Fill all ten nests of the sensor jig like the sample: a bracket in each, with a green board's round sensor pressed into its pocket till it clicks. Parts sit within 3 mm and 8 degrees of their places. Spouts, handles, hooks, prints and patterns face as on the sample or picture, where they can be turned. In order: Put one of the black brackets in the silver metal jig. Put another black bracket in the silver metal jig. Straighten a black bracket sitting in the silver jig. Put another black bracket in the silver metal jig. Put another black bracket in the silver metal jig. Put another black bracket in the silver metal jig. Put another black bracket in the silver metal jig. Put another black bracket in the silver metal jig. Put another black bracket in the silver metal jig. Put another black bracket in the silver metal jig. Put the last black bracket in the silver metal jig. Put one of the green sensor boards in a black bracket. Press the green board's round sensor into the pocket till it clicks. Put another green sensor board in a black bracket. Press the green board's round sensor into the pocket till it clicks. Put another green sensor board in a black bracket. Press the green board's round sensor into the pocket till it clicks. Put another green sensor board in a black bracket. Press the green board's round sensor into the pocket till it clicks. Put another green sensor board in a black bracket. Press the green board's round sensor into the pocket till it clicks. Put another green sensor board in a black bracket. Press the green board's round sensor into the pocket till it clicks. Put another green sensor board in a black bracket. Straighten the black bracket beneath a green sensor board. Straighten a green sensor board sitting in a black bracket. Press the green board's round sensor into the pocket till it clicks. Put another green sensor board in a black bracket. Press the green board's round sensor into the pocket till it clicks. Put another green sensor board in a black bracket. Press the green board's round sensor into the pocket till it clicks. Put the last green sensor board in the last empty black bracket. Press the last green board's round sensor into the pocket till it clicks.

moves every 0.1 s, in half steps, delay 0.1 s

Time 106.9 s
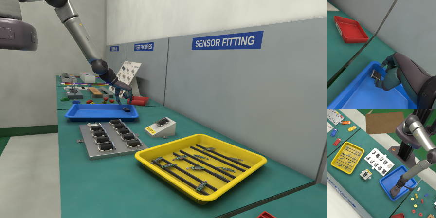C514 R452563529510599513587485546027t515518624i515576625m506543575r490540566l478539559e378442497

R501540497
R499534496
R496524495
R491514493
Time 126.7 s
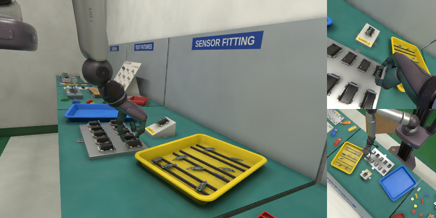C514 R478562407490599512590504543020t515522624i515571625m507544574r490540566l478539560e450423377

R500500504479500506500
R500504504484500504500
R498510501490500502500
R498514501
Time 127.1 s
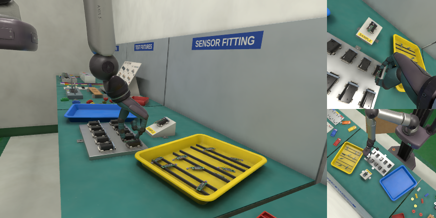C514 R478563408487599501590511542020t515522624i515571625m507544574r490540566l478539560e453421387

hold
hold
Ri499502501
Ri499503501
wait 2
R496490500i499504501
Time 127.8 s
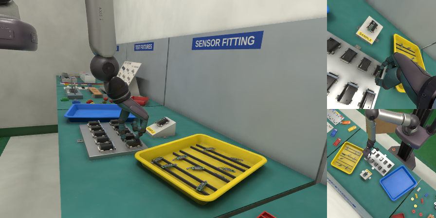C514 R479563408488599500590511542019t515522624i515569625m507544574r490540566l478539560e454422388

R499474498i499505501
R523460492504502499500
R551454481509502497500t500506500i500493500
R586468468516504492500t500511500
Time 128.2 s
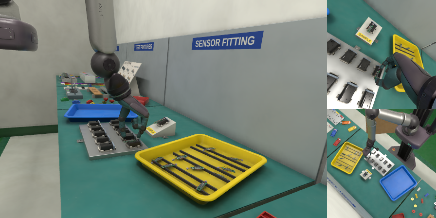C514 R479560408487599501590511542021t515522624i514573626m507544574r490540566l478539560e452419387

R612482456522506490500t500507500i501491499
R622494450523508487500t500504500i501492499e462568375
R622496448522508485500t500500499i500496499e490562438
R616500455522508485500t501505498i501493498m500499499r500500499l501500499e522552501
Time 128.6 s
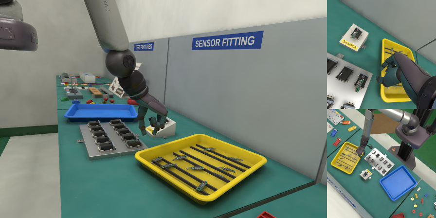C514 R499556400493599513592501539007t515531624i515562625m507544574r490540566l478539560e444427364

R609508462521506488500t500501500i500499500m500499500l501500500e534554522
R593518468518506491500t500504499i500496499m500500499l500500499e533562520
R562530477513504495500t500507498i501493498m500500497r500500497l500500498e522562507
R529532487t500500501i500501501m500500501r500500501l500500501e513550500
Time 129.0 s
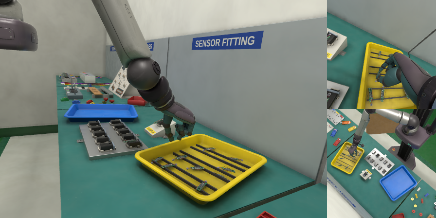C514 R516557395500597524593491536003t515533624i516559625m507543574r490540566l479539559e449434367

R508522497t500499501i500502501m500500501r500500501l500500501e505530496
Rt500496502i499505502e501512497
R498500501499500498500
hold
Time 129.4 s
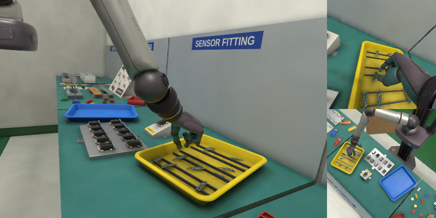C514 R520562393501596527593489535002t515534624i516559625m507543574r490540566l478539560e450440367

hold
R494516507499502498500
R491534510497504499500
R491544510
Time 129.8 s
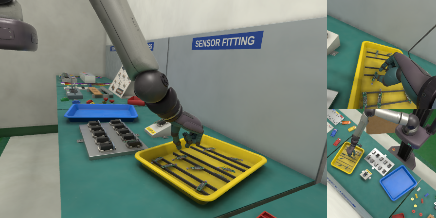C514 R520562393502596527593489535004t515533625i516560626m507544574r490540566l478539560e450440366

R494540507
R497526503
hold
hold
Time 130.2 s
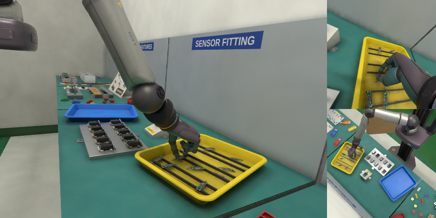C514 R519569395502597526594489533004t515533625i516560626m507544574r490540566l478539560e450446365

Ri500501500
hold
hold
R496502501t499506500i500496500
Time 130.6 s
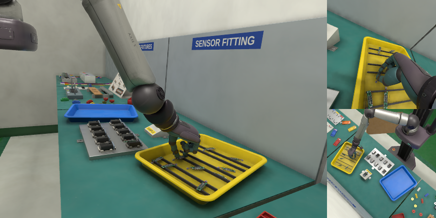C514 R519569395502597526594489533004t515533625i516560625m507544574r490540566l478539560e450447365

hold
Rt500506500i501495500
Rt500506500i501495500
Rt500501499i501495500
